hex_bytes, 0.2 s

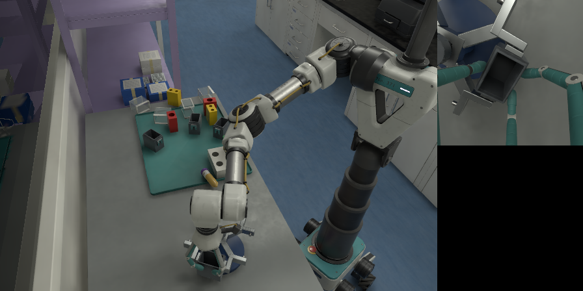R -22 955 522, 2 100 0, -33 1 -94, 50, tips 0 -47 199, 20 13 198, -18 14 198. Base. Camera 1054, 1 66 75, 100 -1 0

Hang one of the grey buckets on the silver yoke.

7F37FB810800800800B2880068D8368238D581D7BC90883A800800800
